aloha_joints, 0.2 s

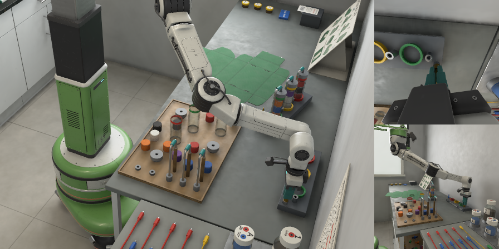R joints 51 64 -91 62 67 -78 -2, 898 -258 878, 0 0 -100, 27 -96 0, 7. Torso joints 549. Base. Camera 931 -1435 2121, -26 71 -65, 92 38 6
[0.898, 1.116, -1.583, 1.089, 1.169, -1.360, -0.035, 0.07, 0.549, 0.000, 0.000, 0.000]

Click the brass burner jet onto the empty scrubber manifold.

[0.885, 1.102, -1.586, 1.055, 1.164, -1.337, -0.048, 0.00, 0.549, 0.000, 0.000, 0.000]
